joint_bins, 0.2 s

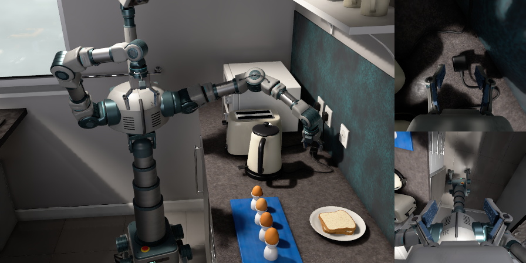R joints 153 14 -112 80 -33 99 -121, 382 -26 425, 0 0 -100, 0 -100 0, 96. L joints -26 111 -5 68 97 -76 114, 313 777 63, -29 33 -90, 76 65 0, 64. Torso joints 360. Base. Camera 1818 -216 1028, -86 24 -45, 29 96 -4

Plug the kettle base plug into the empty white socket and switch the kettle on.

128 128 128 128 128 128 128 255 151 118 126 119 137 121 109 170 128 128 128 128
